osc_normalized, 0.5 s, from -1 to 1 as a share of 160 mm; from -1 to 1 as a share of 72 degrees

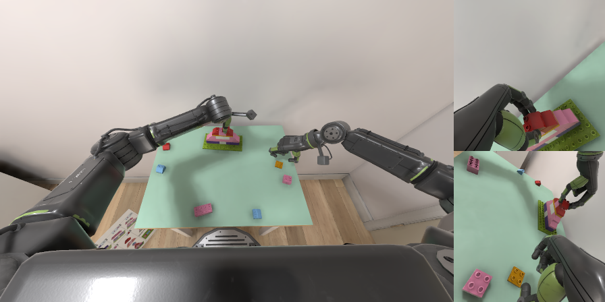R 428 -241 802, -1 -1 -100, 39 92 -1, 28, tips 16 17 107, 16 77 108, 6 44 74, -10 40 67, -21 39 60. L 563 -5 861, 6 3 -100, -99 10 -6, 26, tips 15 -24 124, 24 -65 125, 7 -65 125, -10 -42 56, -22 -41 51. Base. Head -1 55. Camera 95 -3 1347, 57 -1 -82, -2 -100 0

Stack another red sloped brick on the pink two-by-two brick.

[0.000, 0.000, 0.000, 0.000, 0.000, 0.000, 0.41, 0.000, 0.000, 0.000, 0.000, 0.000, 0.000, 0.000, 0.000, 0.000, 0.000, 0.000, 0.000, 0.000, 0.000, 0.000, 0.015, -0.005, 0.000, 0.000, 0.000, 0.000, 0.78, 0.000, 0.000, 0.000, 0.000, 0.000, 0.000, 0.000, 0.000, 0.000, 0.000, 0.000, 0.000, 0.000, 0.000, 0.000, 0.000, 0.000, 0.000, 0.000, 0.000]
